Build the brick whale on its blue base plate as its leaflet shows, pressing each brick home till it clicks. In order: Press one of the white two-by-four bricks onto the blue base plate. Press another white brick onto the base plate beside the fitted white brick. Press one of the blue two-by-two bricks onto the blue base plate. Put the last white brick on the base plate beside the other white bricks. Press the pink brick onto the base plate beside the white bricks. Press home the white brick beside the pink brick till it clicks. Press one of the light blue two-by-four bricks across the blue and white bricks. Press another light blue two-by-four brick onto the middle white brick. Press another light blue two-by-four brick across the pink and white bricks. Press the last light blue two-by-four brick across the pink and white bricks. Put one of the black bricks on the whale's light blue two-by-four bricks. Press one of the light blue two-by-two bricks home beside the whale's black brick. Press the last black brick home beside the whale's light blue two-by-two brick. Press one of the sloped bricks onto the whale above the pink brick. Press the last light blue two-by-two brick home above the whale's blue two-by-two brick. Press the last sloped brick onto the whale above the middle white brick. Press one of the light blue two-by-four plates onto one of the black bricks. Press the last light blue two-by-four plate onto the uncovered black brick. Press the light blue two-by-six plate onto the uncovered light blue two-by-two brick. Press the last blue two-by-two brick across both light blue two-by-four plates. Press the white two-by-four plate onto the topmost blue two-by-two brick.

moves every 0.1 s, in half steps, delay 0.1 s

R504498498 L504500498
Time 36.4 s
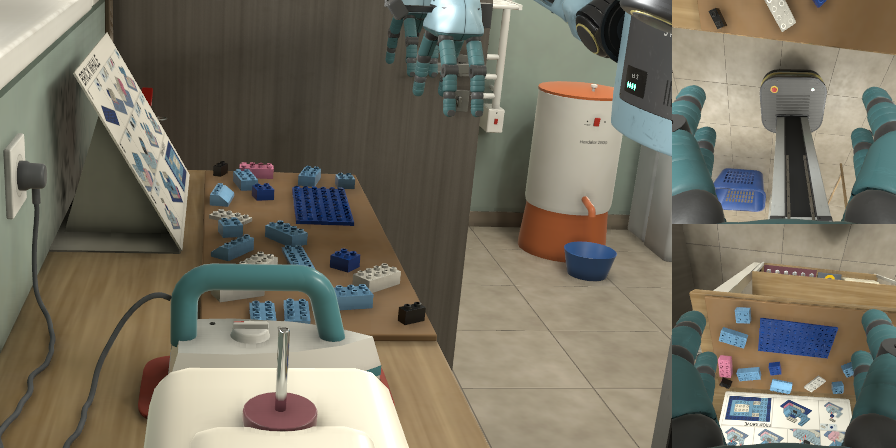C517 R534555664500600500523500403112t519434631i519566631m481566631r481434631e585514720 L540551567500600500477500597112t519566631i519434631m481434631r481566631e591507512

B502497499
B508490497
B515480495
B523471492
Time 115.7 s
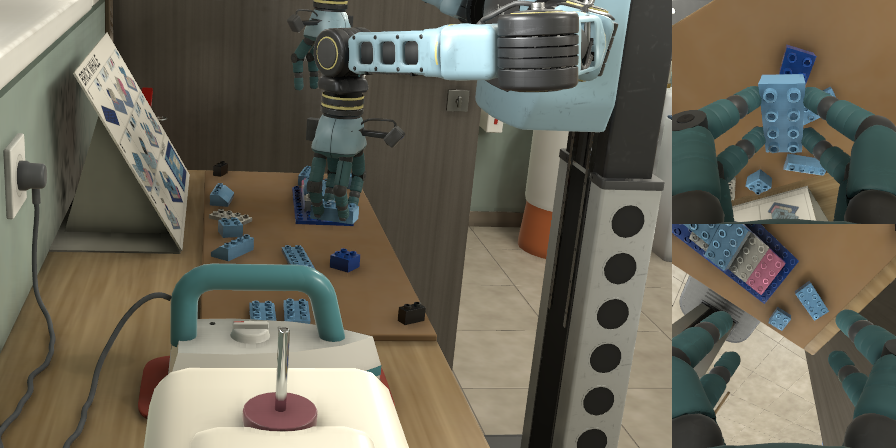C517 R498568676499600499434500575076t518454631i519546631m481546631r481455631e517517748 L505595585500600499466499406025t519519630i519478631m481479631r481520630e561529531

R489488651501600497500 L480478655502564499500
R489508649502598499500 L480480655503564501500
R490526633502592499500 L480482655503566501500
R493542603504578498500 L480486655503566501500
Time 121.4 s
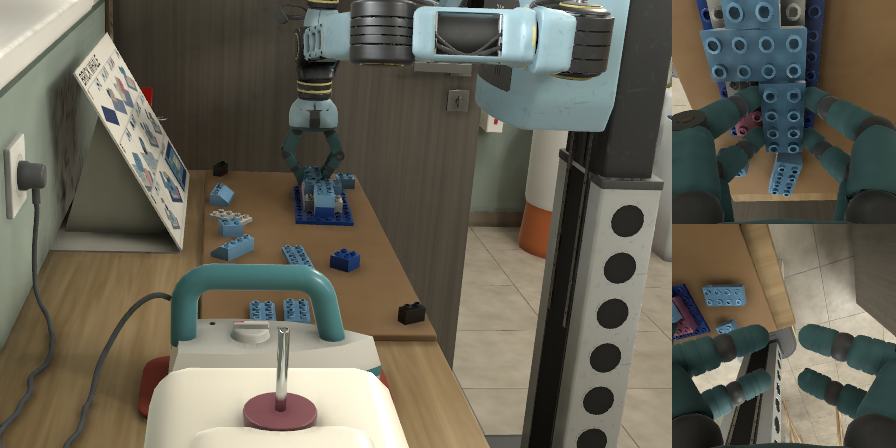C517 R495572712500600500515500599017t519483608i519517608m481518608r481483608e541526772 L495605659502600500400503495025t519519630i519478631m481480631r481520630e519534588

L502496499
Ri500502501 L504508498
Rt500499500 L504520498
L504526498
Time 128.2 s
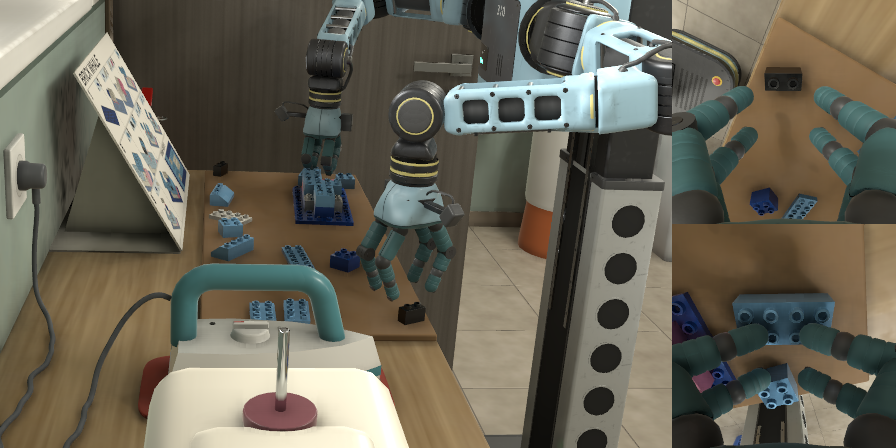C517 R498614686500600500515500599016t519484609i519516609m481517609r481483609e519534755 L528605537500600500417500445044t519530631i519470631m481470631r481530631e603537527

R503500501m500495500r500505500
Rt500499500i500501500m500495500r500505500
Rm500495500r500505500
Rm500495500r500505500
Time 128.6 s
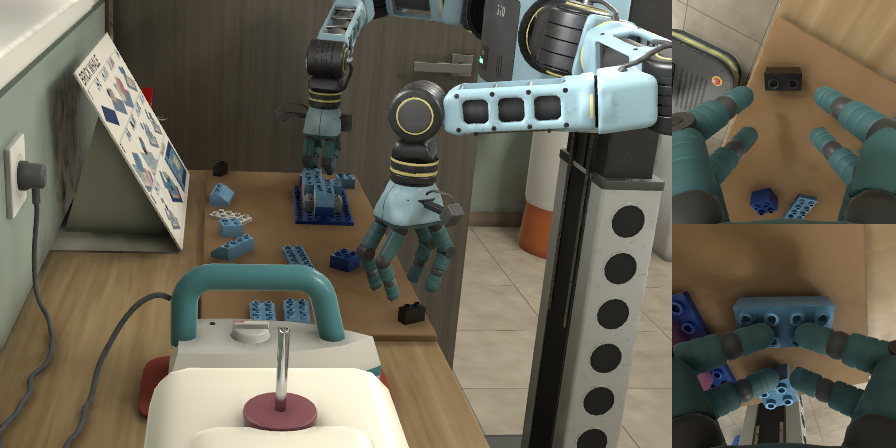C517 R498614686500600500515500599012t519486609i519515610m481512609r481488609e519534755 L528605537500600500417500445044t519530631i519470631m481470631r481530631e603537527

Rm500495500r500505500
Ri500499500m500499500r500501500
Rt500503499i500496498m500498498r500502498
Rt500505500i500495500m500497500r500503500
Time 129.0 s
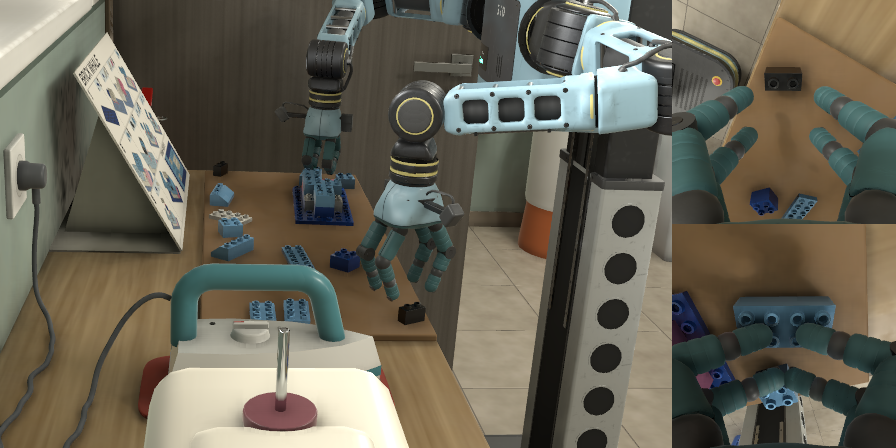C517 R498614686500600500514500599013t519485609i519515609m481507609r481493610e519534755 L528605537500600500417500445044t519530631i519470631m481470631r481530631e603537527

Ri500495500r500503500
Rt500501499i500498499m500498499r500502499
Rt500502497i500495496m500496496r500504496
Rt500504495i500492493m500494494r500506494
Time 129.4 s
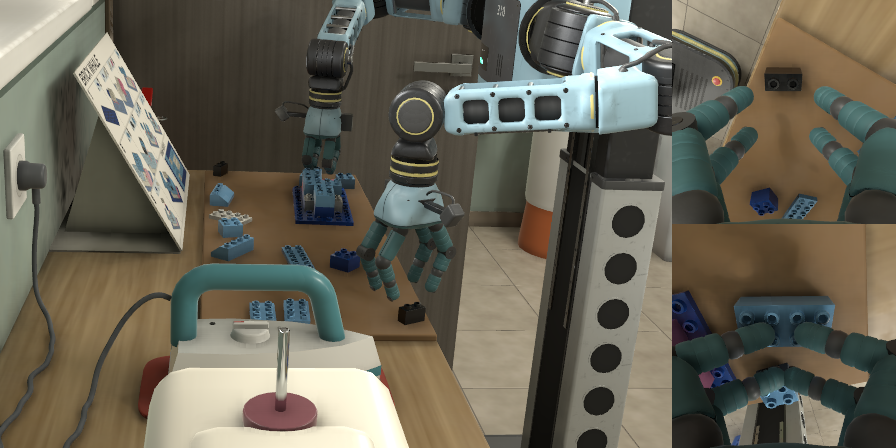C517 R498614686500600500515500599012t519486610i519514610m481506610r481494610e519534755 L528605537500600500417500445044t519530631i519470631m481470631r481530631e603537527

R501500502i500493495
Rt500504497
hold
hold
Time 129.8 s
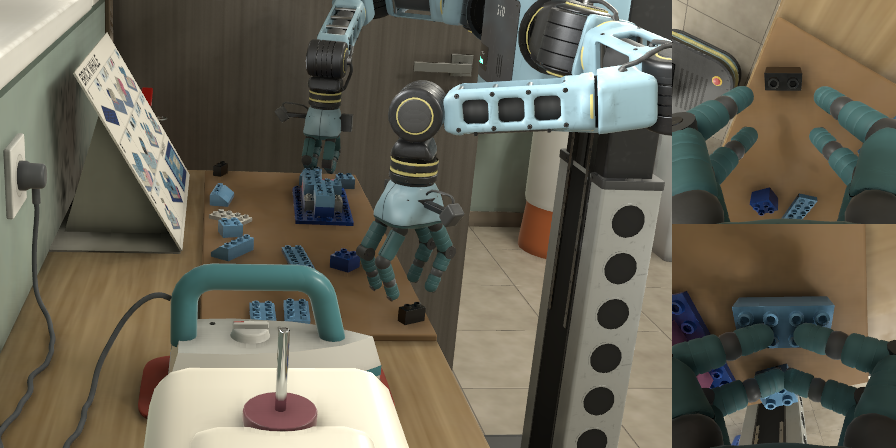C517 R498614686500600500515500599012t519486609i519514609m481506608r481494608e519534755 L528605537500600500417500445044t519530631i519470631m481470631r481530631e603537527

hold
R504486498
R506462493500498500500
R509432478500494500500
R519406456500488500500e484458475
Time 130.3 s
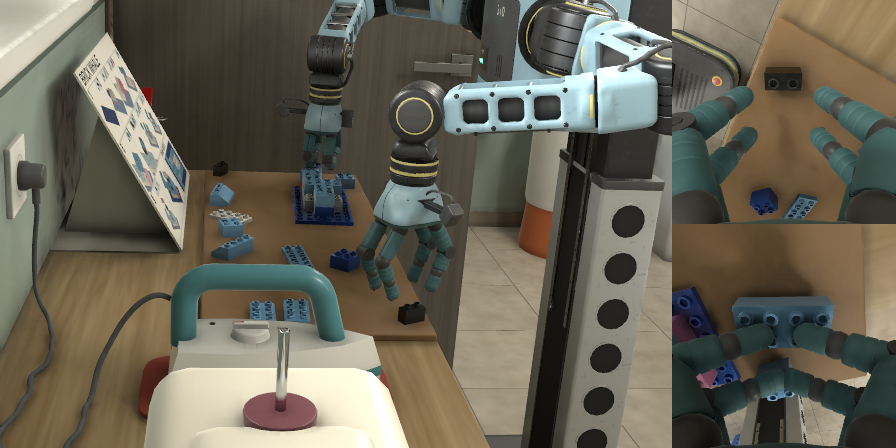C517 R498610685500600500514500599012t519486609i519514609m481506608r481494608e519533755 L528605537500600500417500445044t519530631i519470631m481470631r481530631e603537527

R528392434500482500500
R538390416500480500500
R542418405500480500500
R542468403499480498500
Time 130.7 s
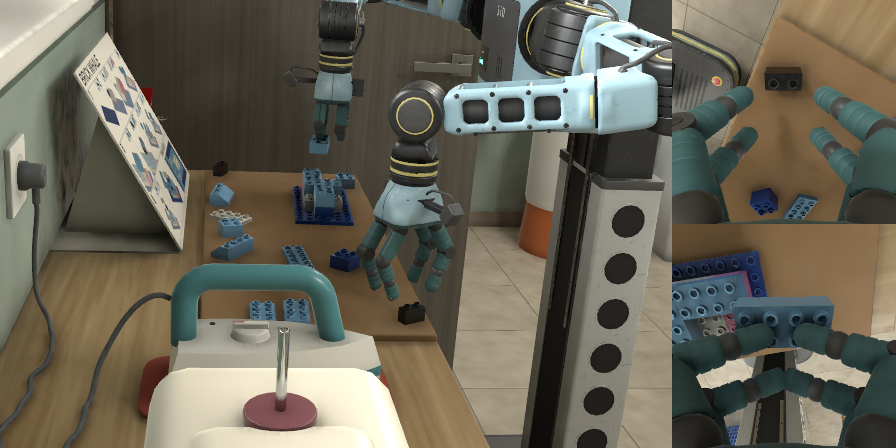C517 R503593674499600500505500600012t519486609i519514609m481506608r481494608e516526750 L528605537500600500417500445044t519530631i519470631m481470631r481530631e603537527

R536520417499482498500
R525558446499484498500
R514562473499488498500
R507542492
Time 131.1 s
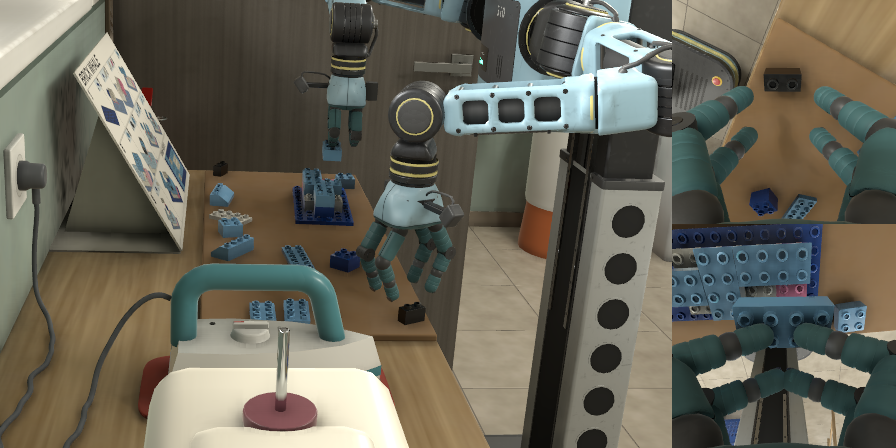C517 R508596661500600501495499600012t519486609i519514609m481506608r481494608e509525737 L528605536500600500417500445044t519530631i519470631m481470631r481530631e603537527

R504520500
hold
hold
R501500502
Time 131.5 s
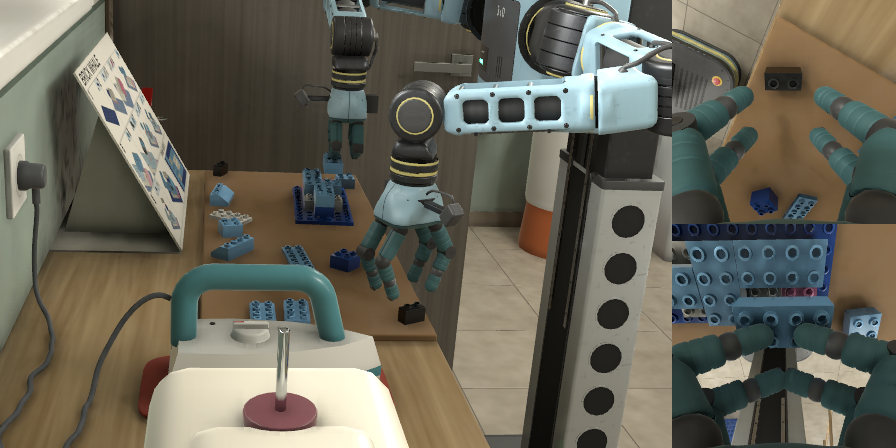C517 R508600661500600500493500600012t519486609i519514609m481506608r481494608e508528735 L528605537500600500417500445044t519530631i519470631m481470631r481530631e603537527

hold
R499508503
R499516503
R499522503
R501522502
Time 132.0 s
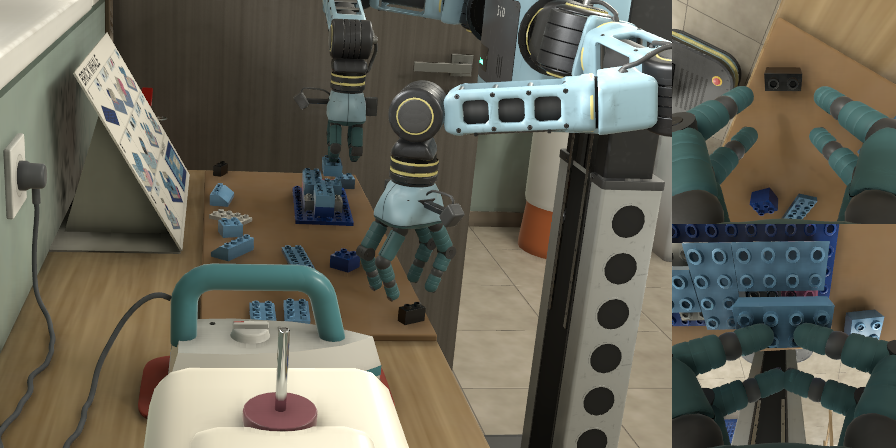C517 R508602661500600500493500600012t519486609i519514609m481506608r481494608e508528735 L528605537500600500417500445044t519530631i519470631m481470631r481530631e603537527

R500520500
R499518498
R499514498e497502495
R500512500e498500496
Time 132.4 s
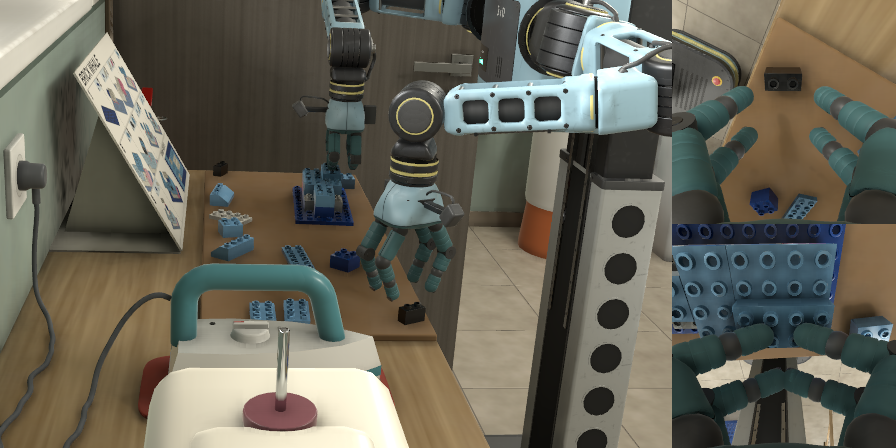C517 R508605660500600500493500600012t519486609i519514609m481506608r481494608e507530734 L528605537500600500417500445044t519530631i519470631m481470631r481530631e603537527

R501510502e498500496
R501508502
hold
hold
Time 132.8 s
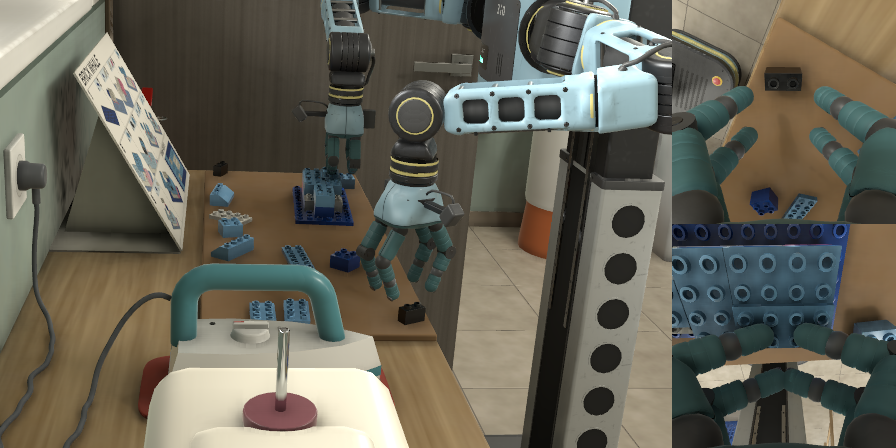C517 R507607660500600500493500600012t519486609i519514609m481506608r481494608e507530734 L528605537500600500417500445044t519530631i519470631m481470631r481530631e603537527

R501502502
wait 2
R501512502 L503508501
R501524502 L504518498
R501532502 L504528498
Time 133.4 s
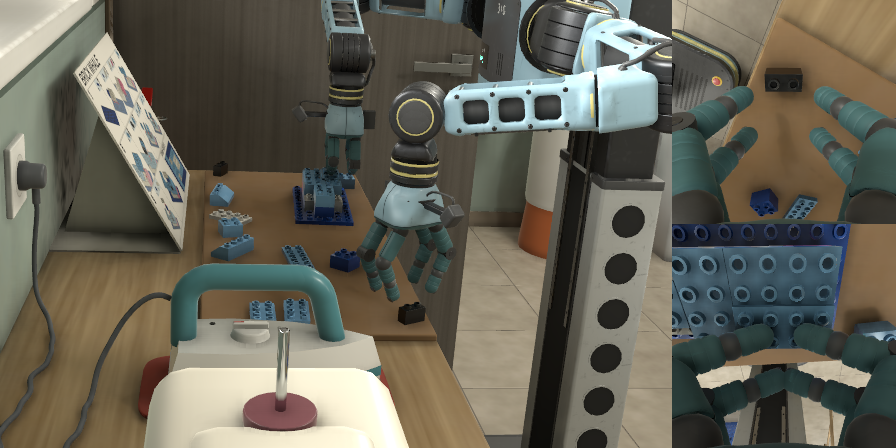C517 R507607660500600500493500600012t519486608i519514609m481506608r481494608e507530733 L528606537500600500417500445044t519530631i519470631m481470631r481530631e603536527

R502536504 L502532499
R502532504 L500530500
R502526504 L499522503
R502510504
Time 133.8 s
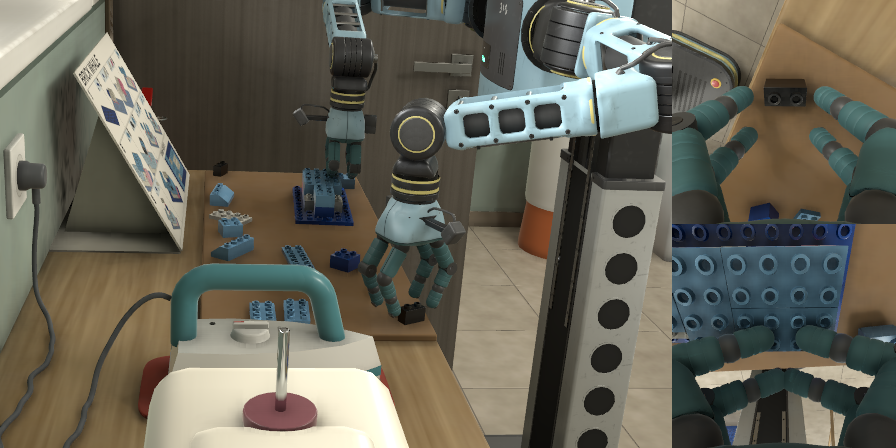C517 R507609660498600500493500600012t519486606i519515606m481506608r481494608e507531733 L529611536500600500417500445044t519530631i519470631m481470631r481530631e602536527

R502496504 L499506503
R502494504
R502494504501500497500
hold
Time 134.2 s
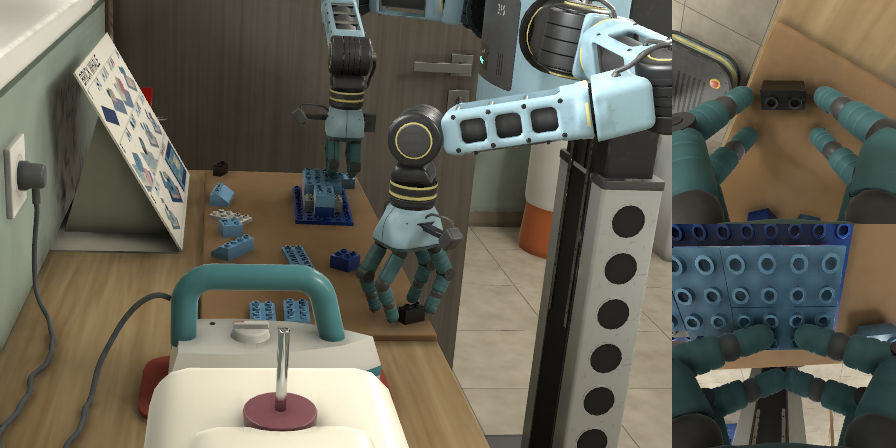C517 R507608660499600500493500600012t519486608i519514608m481506608r481494608e507531733 L528613536500600500417500445044t519530631i519470631m481470631r481530631e601536527

hold
hold
Rt500502499i500497498m500497498r500503498 L501498502t500489500i500511500m500512500r500488500
Rt500500499i500500499m500501500r500501500
Rt500498500i500502500m500502500r500498500 Lt500488500i500511500m500512500r500488500
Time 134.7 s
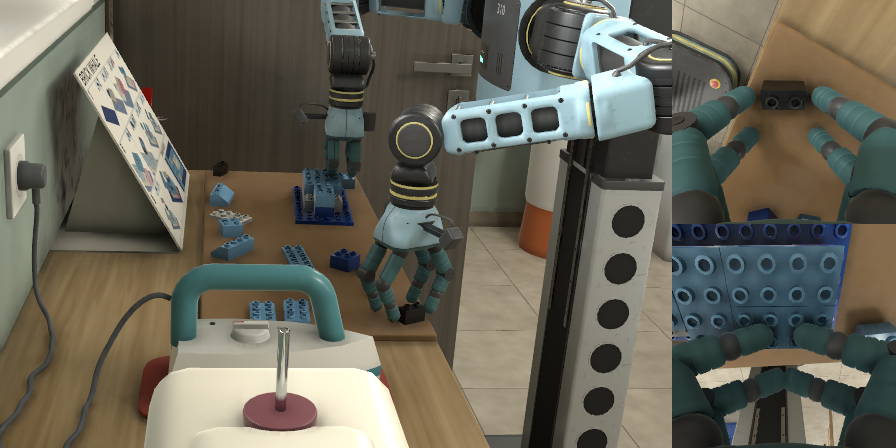C517 R507608660500600501493499600012t519486609i519514609m481506608r481494609e507531733 L529612536500600500417500445035t519525631i519474631m481474631r481526631e602536527

Rt500495500i500505500m500504500r500496500 Lt500498500m500505500r500495500
Rt500496500m500505499r500494499 Lt500501500i500499500m500505500r500495500
R501500502t500499500i500501500m500509500r500491500 Lt500493498i500509498m500507498r500493498
Rt500500501i500501501m500507500 Lt500482493i500524490m500522490r500478490
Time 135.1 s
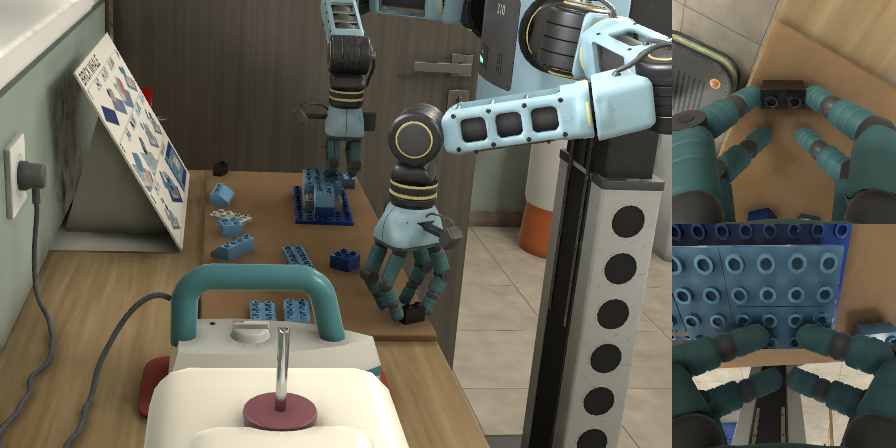C517 R508608660500600500493499600016t519483608i519516608m481509608r481491609e507531733 L528612536500600500417500445029t519522632i519477631m481482631r481517631e602536527

Ri500502501 Lt500473487i500538480m500532480r500468480
R496488506i500502501 Lt500473486i500541476m500530479r500470479
R486470513500504500500i500502501 Lt500473487m500524483r500476483
R465450530500508500500 Li500542476m500524484r500476484
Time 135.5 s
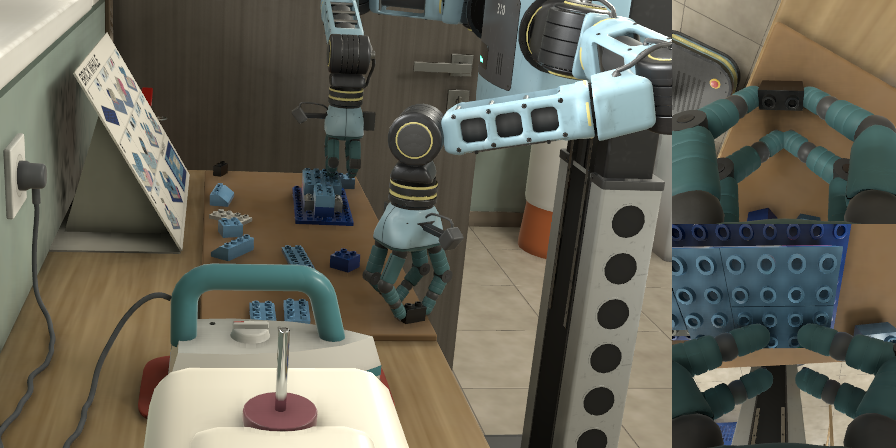C517 R507607660500600500493500600017t519484609i519517609m481516609r481484609e507531734 L528612536500600500417500445025t519518630i519477631m481495626r481505626e602536527

R436440552500516500500 Li500541476
R411436573500520500500i500499500m500501500
R396436584500524500500
R392438589500524500500 L502482504e505508502
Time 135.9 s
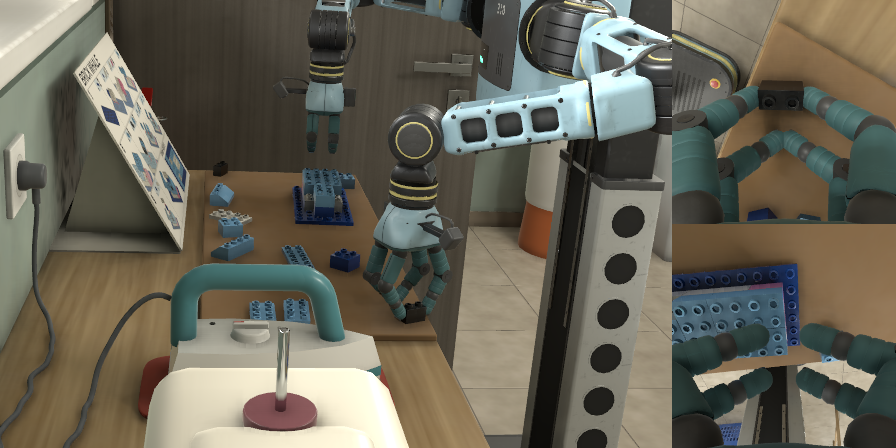C517 R496597669500600500501500600018t519483609i519517609m481517609r481484609e510527741 L528612536500600500417500445025t519518630i519477631m481495626r481505626e602536527

R390440590501524502500r500499500e529478542 L502454504500502500500
R390444590501524502500 L495434527500516500500
R388444590501524502500 L484430569500538500500
R388448590501524502500 L473438612500558500500
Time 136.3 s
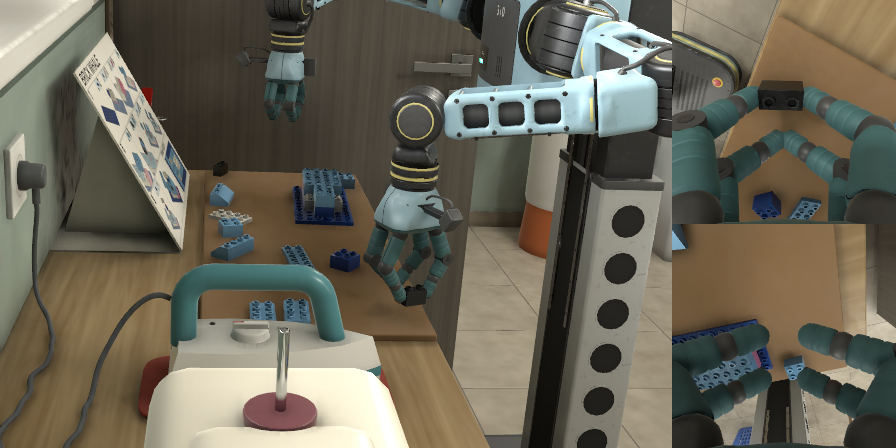C517 R478588683500600500515500599017t519483609i519517609m481517609r481483609e515524749 L528605538500600500414500448025t519518630i519477631m481495626r481505626e603538527

R386452591500524500500 L466452638500570500500
R394462585501522502500i500501500 L463464650500576500500
R412476572501520502500 L462472653500576500500
R438488551504514503500 L462476655502576499500
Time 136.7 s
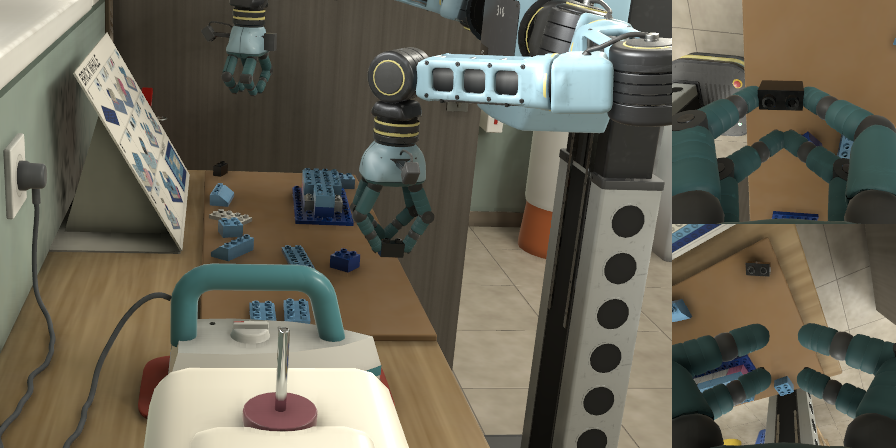C517 R460580698501600499528501596017t519483609i519517609m481517609r481483609e516523750 L522598560500600499401500485024t519518630i519477631m481495626r481505626e593535526

R467496529 L465480656502576499500e356470517
L463482657502576499500e347464532
R497500504501502502500 L463484657503576501500e345464551
L463486657503576501500
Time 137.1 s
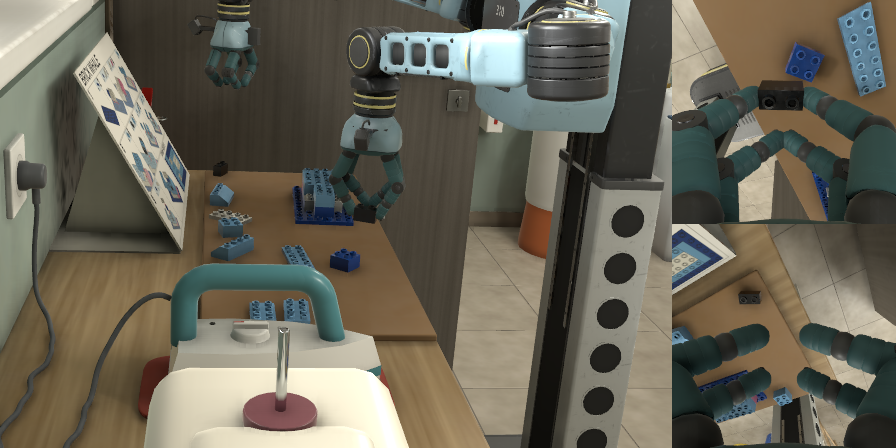C517 R454579703500600500532500595018t519483609i519517609m481517609r481483609e515523749 L516594585500600499404500527024t519518630i519477631m481495626r481505626e569531528

L464488658503576501500
L464492658503576501500t500475489
L462494659503576501500
L462496659503576501500e385494623
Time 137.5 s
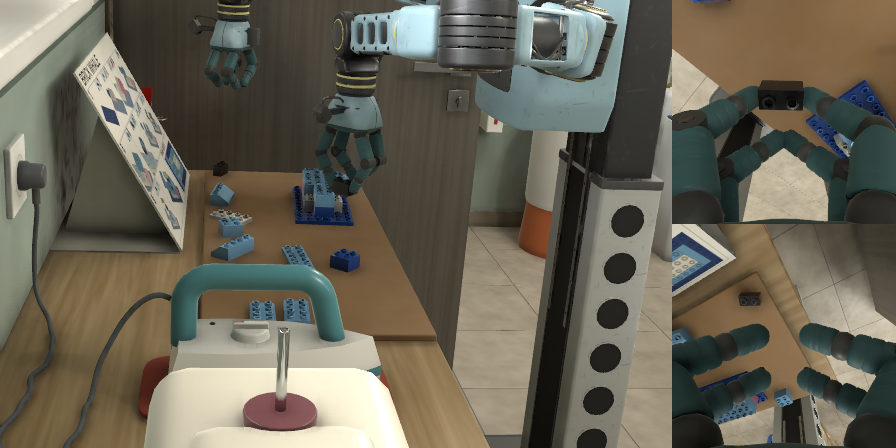C517 R453579703500600500533500594018t519483609i519517609m481517609r481483609e515523749 L509593611500600499424501565025t519518630i519478631m481495626r481505626e545526541

L462498659503576501500t500474488i500542475e400496631
L462502659503576501500
L463508657503576501500
L467516642503570501500
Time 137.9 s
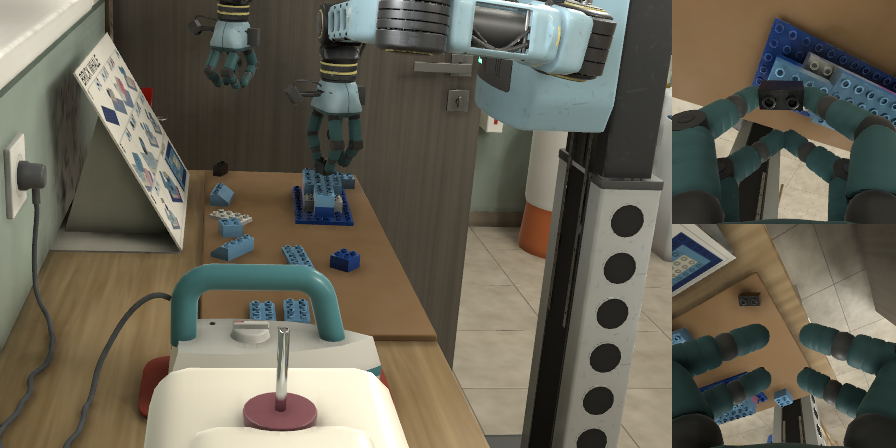C517 R453580703500600500533500594018t519483609i519517609m481517609r481483609e515523749 L503593636501600499459502591025t519518630i519478631m481495626r481505626e527525562

L473528617504560503500
L483528581504544503500
R504498498 L492520544
hold
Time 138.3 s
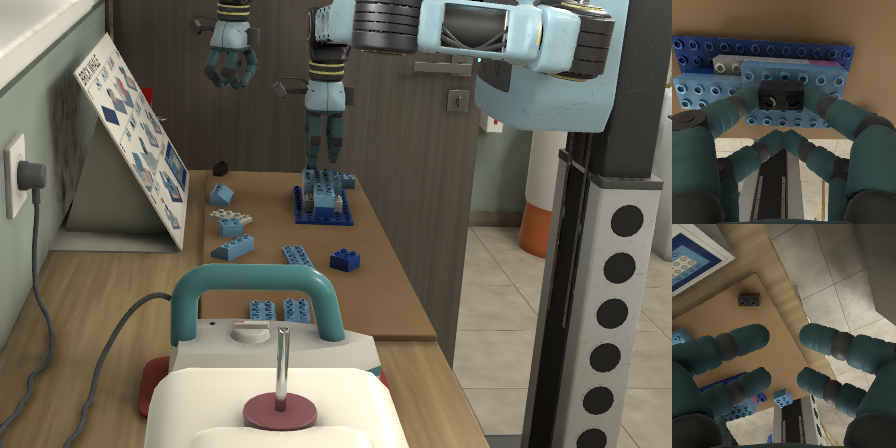C517 R453580703500600500533500594018t519483609i519517609m481517609r481483609e515523749 L499597655501600499490501599025t519518630i519478631m481495626r481505626e520529582

hold
hold
hold
hold
hold
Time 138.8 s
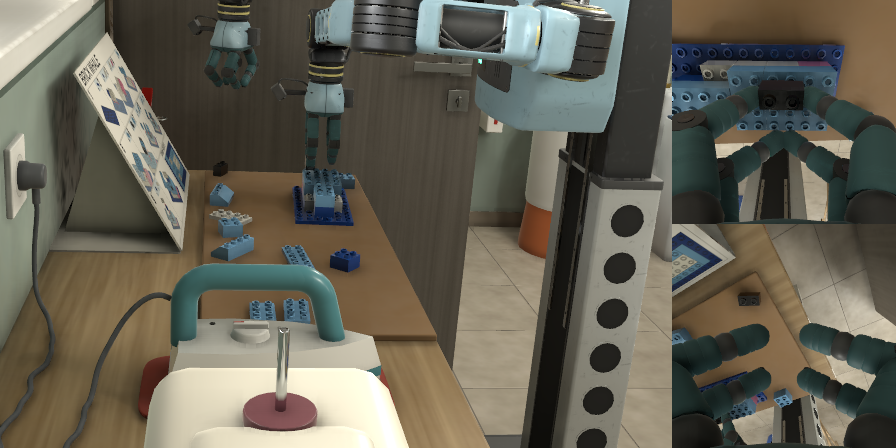C517 R453580703500600500533500594018t519483609i519517609m481517609r481483609e515523749 L498597656500600500492500600025t519518630i519478631m481495626r481505626e519530584

R503498496
L503500496
R505496496
hold
hold
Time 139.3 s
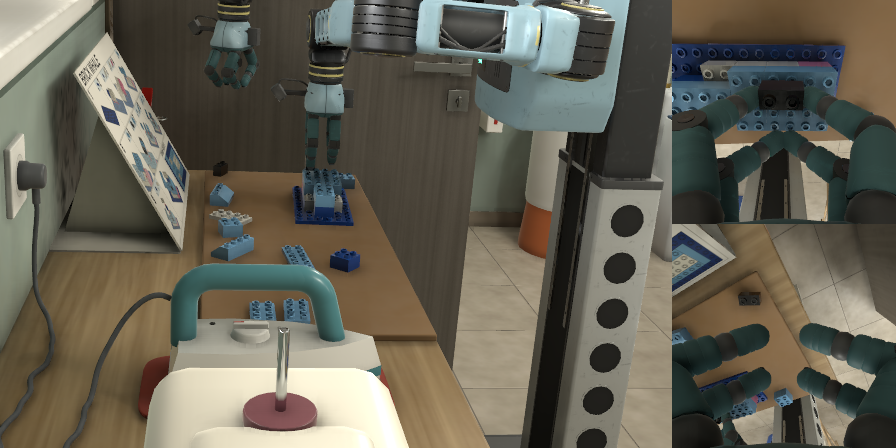C517 R454579703500600500533500594018t519483609i519517609m481517609r481483609e515523749 L498597656500600500492500600025t519518630i519478631m481495626r481505626e519530583

hold
Rt500499501m500500501
Rt500494508i500505508m500505508r500495508
Rt500480518i500520519m500520519r500480519
Rt500464521i500538522m500538522r500462522
Rt500459514i500539516m500540516r500461516 Lt500475489
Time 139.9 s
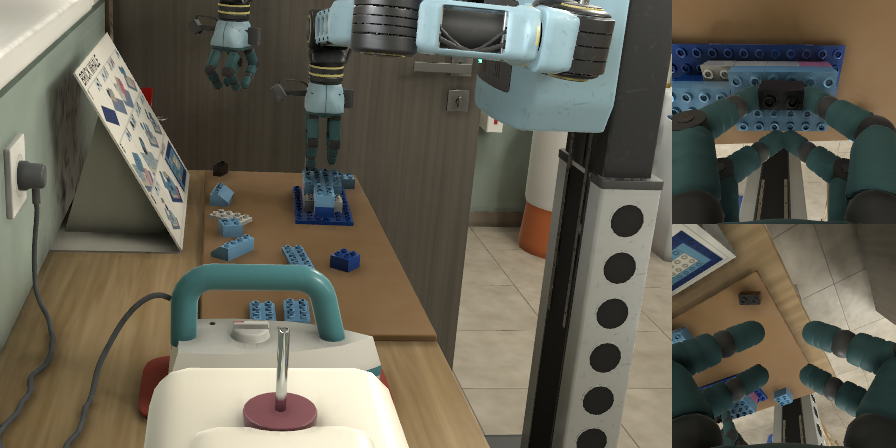C517 R454579703500600500533500594029t519477617i519522616m481522616r481478616e515523749 L498597656500600500492500600025t519518630i519478631m481495626r481505626e519530583

Rt500472506i500533506m500533506r500467506
Lm500523484r500477484
Rt500494499 Lm500522484r500478484
Ri500503499r500497499 Li500542474
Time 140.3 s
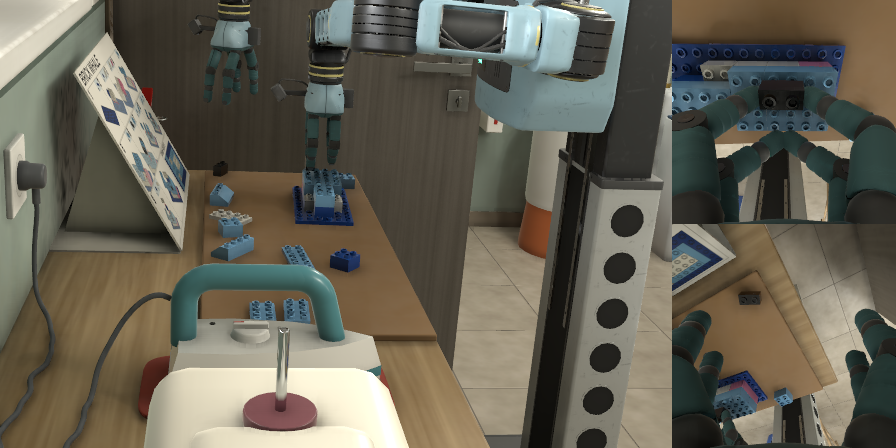C517 R454579703500600500533500594110t519437632i519563632m481563632r481437632e515523749 L498597656500600500492500600025t519519630i519478631m481495626r481505626e519530583

Rt500504499i500495499m500494499r500505499
Rt500511500i500488500m500488500r500512500 L501498497497502499500r500477484
Rt500512500 L499500498495502498500m500523484
Rt500511500i500489500m500489500r500511500 L500504500495502498500m500522484r500478484
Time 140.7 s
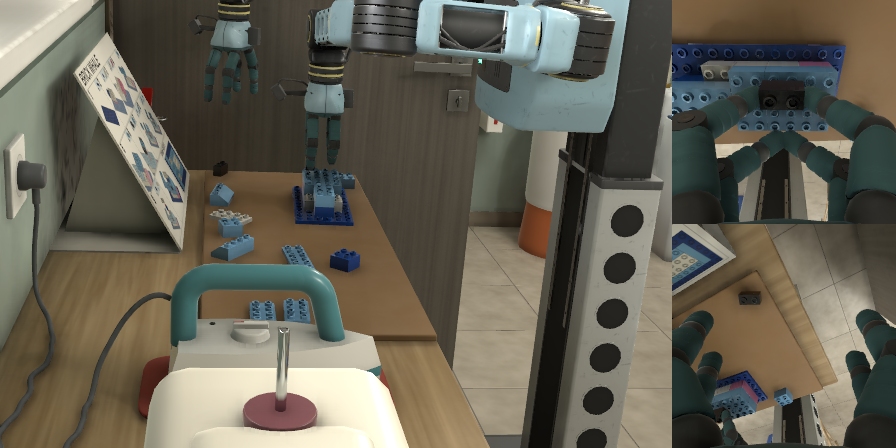C517 R454579703500600500533500594100t519442631i519559632m481558631r481441631e515523749 L498597656500600499493501600025t519519630i519478631m481495626r481505626e519530583

Rt500511500i500489500m500489500r500511500 L500510500m500523484r500477484
Rt500511500i500489500m500489500r500511500 L502514499
Rt500511500i500489500m500489500r500511500 L502512499
Rt500511500i500489500m500489500r500511500 L501510497
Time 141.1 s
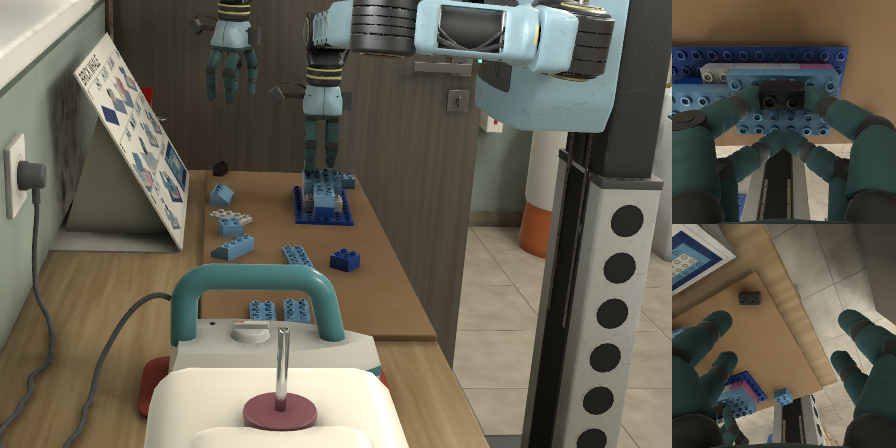C517 R454579703500600500533500594075t519456631i519547632m481546631r481454632e515523749 L498599656501600497493503600025t519519630i519478631m481495626r481505626e519530585

Rt500511500i500489500m500489500r500511500 L501508497
Rt500506500i500489500m500489500r500511500
Rt500505500i500495500m500495500r500504500
Rt500504500i500495500m500495500r500505500
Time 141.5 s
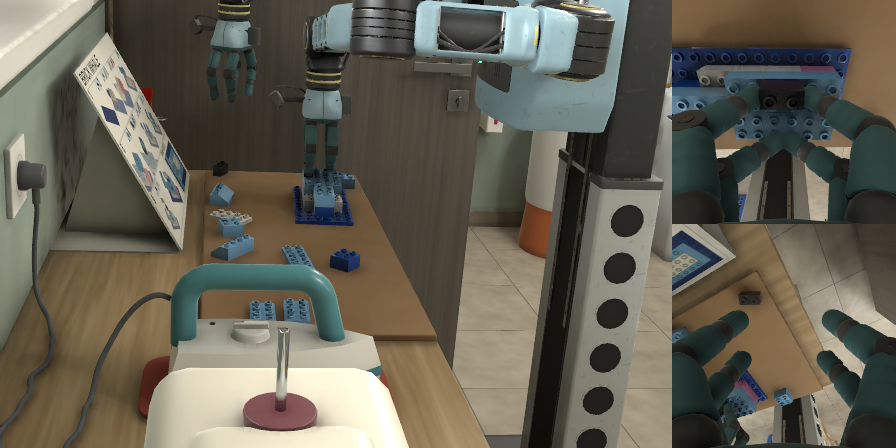C517 R454579703500600500533500594052t519467631i519535632m481534631r481466632e515523749 L498600656501600497493503600025t519519630i519478631m481495626r481505626e519531585

Rt500504499i500495499m500495499r500505499 L504500498
Rt500510498i500485497m500485497r500516497
Rt500503499i500495499m500495499r500505499
Rt500498500i500501500m500501500r500499500 L502502499
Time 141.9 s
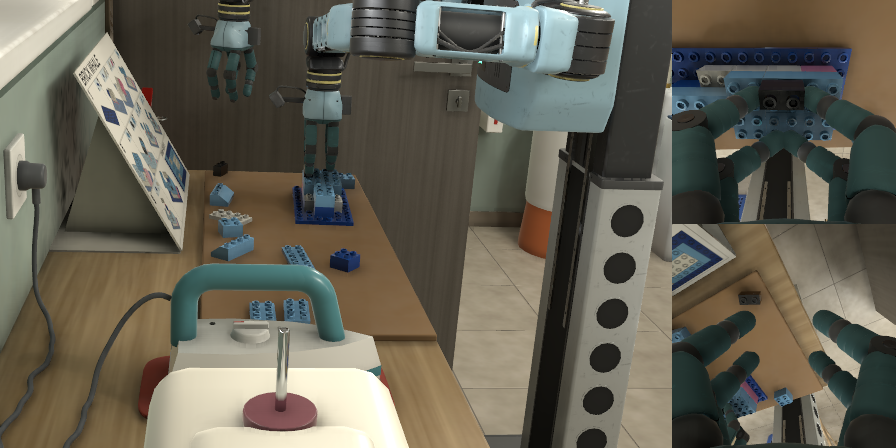C517 R454579703500600500533500594036t519474630i519526630m481526630r481474630e515523749 L498600656501600497493503600025t519519630i519478631m481495626r481505626e519531585

Rt500495501m500506501 L502508499
L502514499
L502516499
L502514499
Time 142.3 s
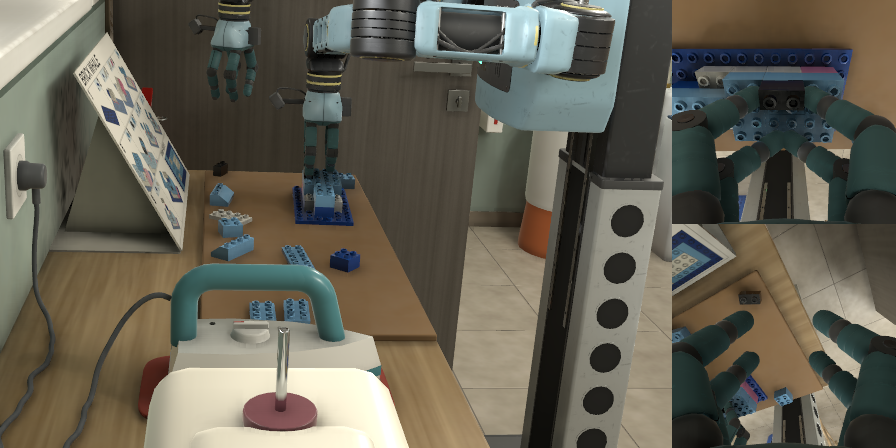C517 R454579703500600500533500594043t519470631i519529631m481529631r481471631e515523749 L498601656500600497493503600024t519519630i519478631m481495626r481505626e519531585

R499500498
L502510499
L502504499
L502500499
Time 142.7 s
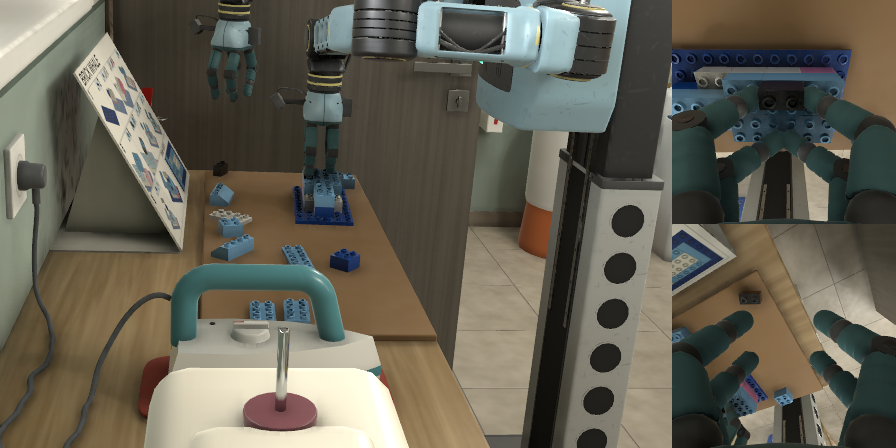C517 R454579703500600500533500594043t519470631i519530631m481530631r481471631e515523748 L498601656500600498493502600024t519518630i519478631m481495626r481505626e519531585

hold
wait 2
L502500499t500487496i501524490m500513493r500487493
L502498499t500499500i500499500m500501500r500501500
Lt500502500i500498500m500498500r500502500
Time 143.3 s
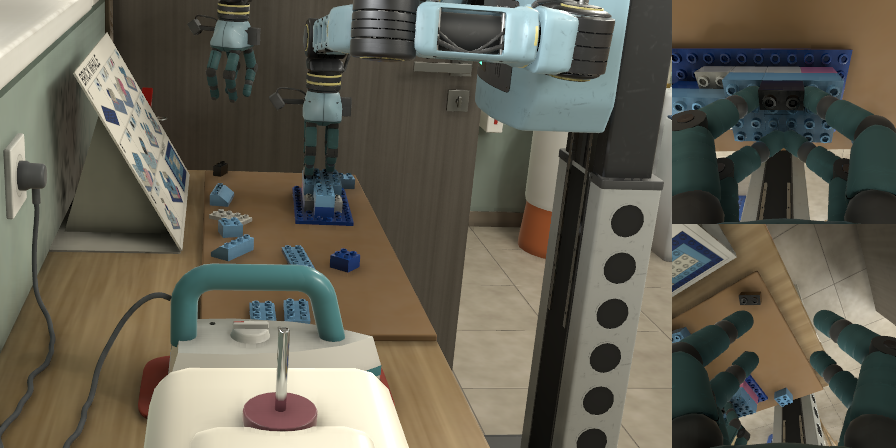C517 R454579703500600500533500594043t519470631i519530631m481530631r481470631e515523748 L498601656501600497493503600025t519519630i519478631m481495626r481505626e519531585

L504492498t500504500i500496500m500496500r500504500
L503470496503500501500t500511500i500491500m500484502r500515502
R504498498 L502442495505500502500t500512500i500490499m500482503r500518503
L492414479505496502500t500507501i500495500m500482504r500518504
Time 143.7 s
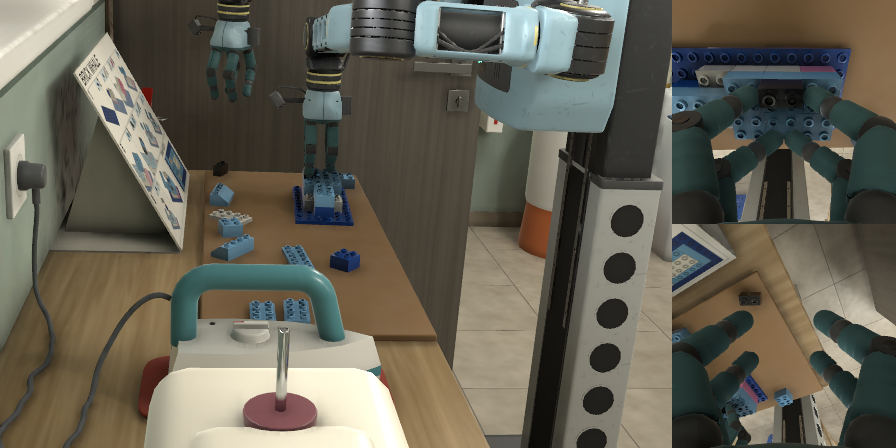C517 R453579703500600500533500594043t519470631i519530631m481530631r481470631e515523749 L498600656501600498493503600034t519523631i519473631m481490627r481510627e519531585

L480404458504490500500t500502500i500501500m500488502r500512502
L461430426503484501500
L445468398500482500500m500496501r500504501
L435506380500480500500
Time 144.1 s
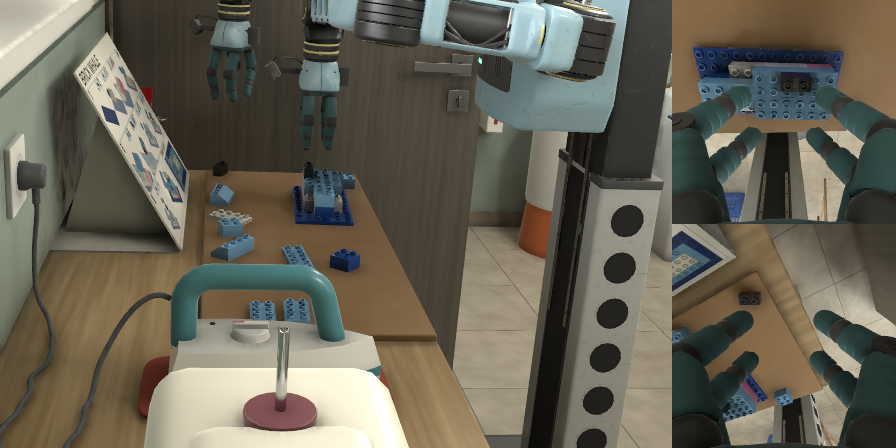C517 R454579703500600500533500594043t519470631i519530631m481530631r481470631e515523749 L495586651500600500489499599045t519530631i519469631m481473630r481527630e521525578

L432530375500480500500
L433546377500480500500m500499500
L434556379498480501500
L437564380498480501500
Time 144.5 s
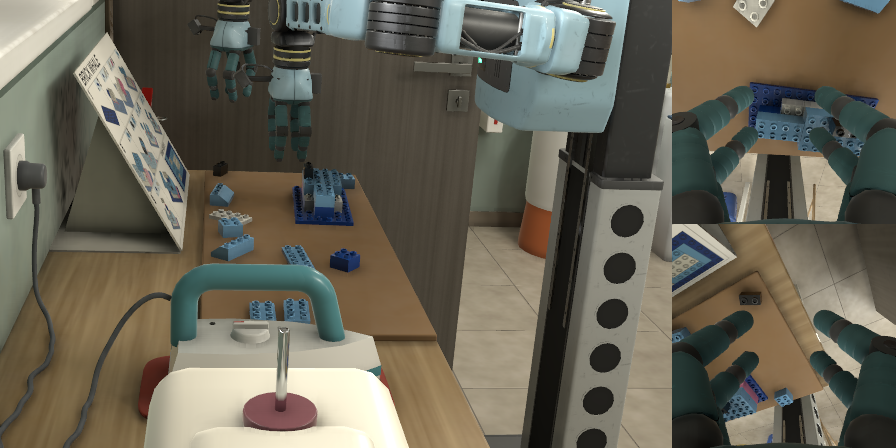C517 R454579703500600500533500594043t519470631i519530631m481530631r481470631e515523749 L483589631500600501478499597044t519530631i519470631m481470631r481530631e525527566

L440568387498482501500e516528468
L450566404498484501500e508528481
L462558429498488501500e506522490
L478540457499492503500
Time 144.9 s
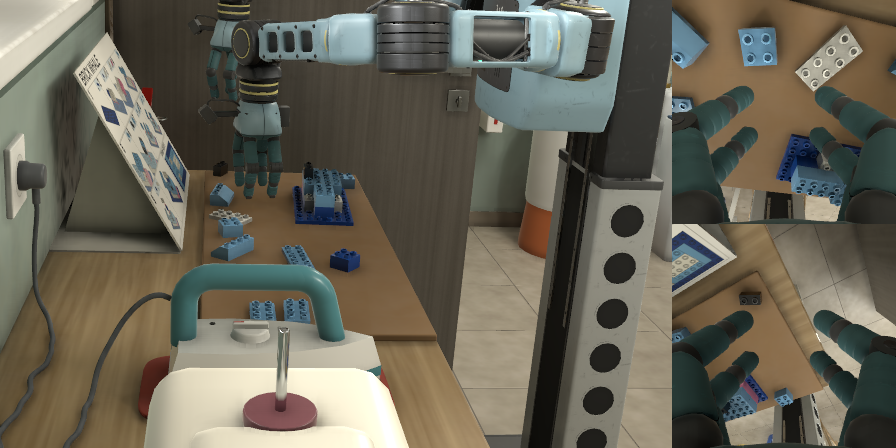C517 R454579703500600500533500594043t519470631i519530631m481530631r481470631e515523749 L473600613501600501467500595044t519530631i519470631m481470631r481530631e527532560

L491520480499496503500
hold
hold
hold
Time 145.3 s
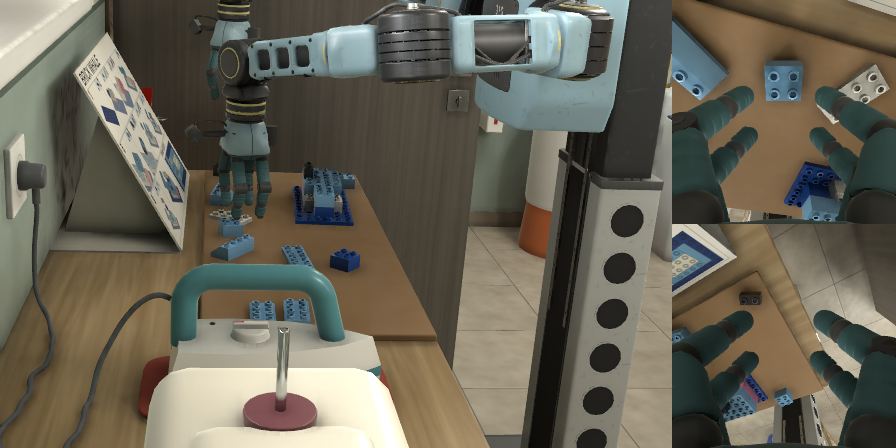C517 R454579703500600500533500594043t519470631i519530631m481530631r481470631e515523749 L470605607500600500464500593044t519530631i519470631m481470631r481530631e528534559

L503508501
L503518501
L503528501
L502532499
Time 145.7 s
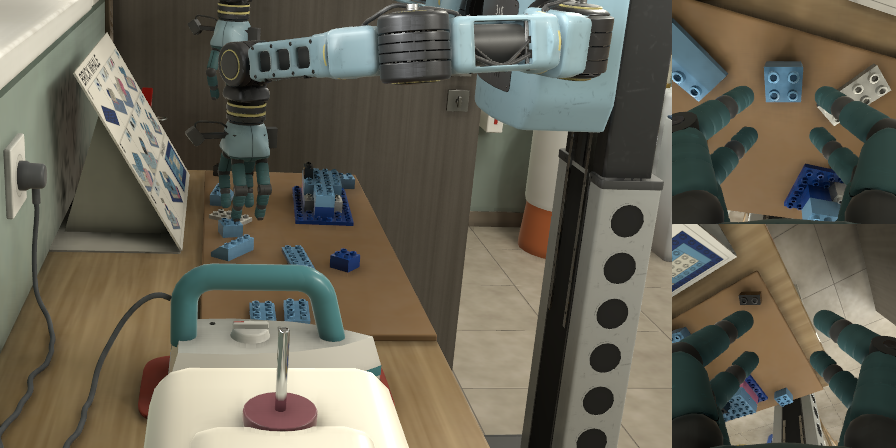C517 R454579703500600500533500594043t519470631i519530631m481530631r481470631e515523749 L470606607500600500464500593044t519530631i519470631m481470631r481530631e528534559

L502530499
L502522499
L502514499
hold
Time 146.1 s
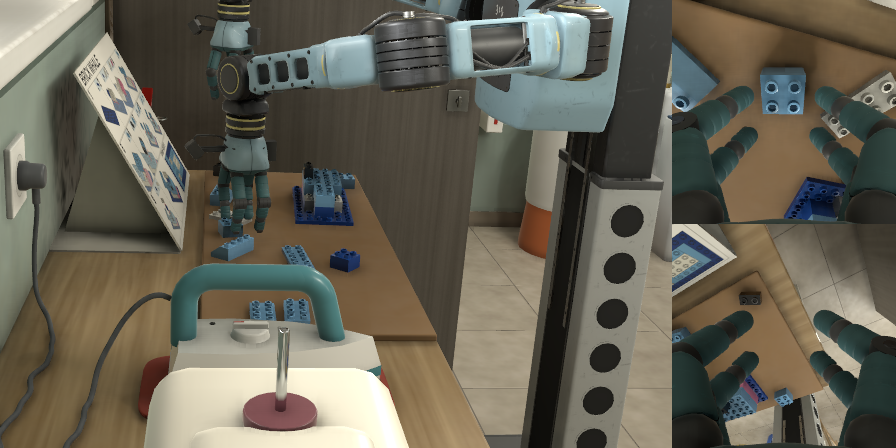C517 R454579703500600500533500594043t519470631i519530631m481530631r481470631e515523749 L470611607500600500464500593044t519530631i519470631m481470631r481530631e527537560

hold
hold
hold
Lt500489500i500512500m500512500r500488500
hold
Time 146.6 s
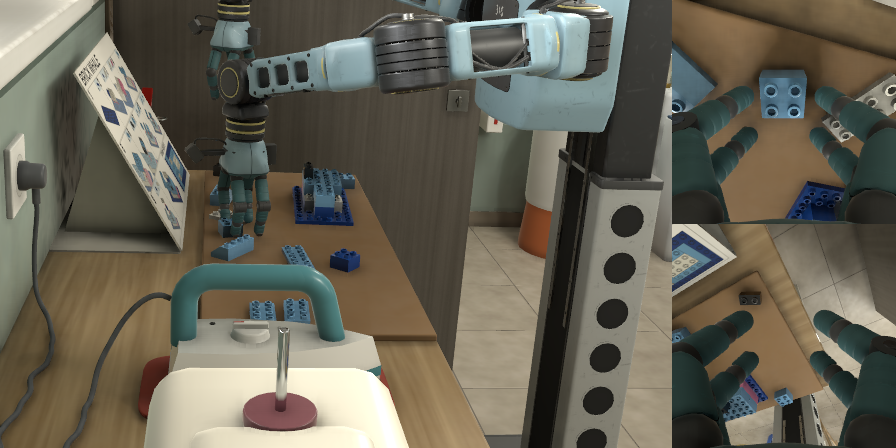C517 R454579703500600500533500594043t519470631i519530631m481530631r481470631e515523749 L469612607500600500464500593044t519530631i519470631m481470631r481530631e527537560

Lt500489500i500512500m500512500r500487500
Lt500499500i500504499m500503499r500496499
Lt500489496i500519493m500515494r500484493
Lt500479491i500533483m500528485r500472484
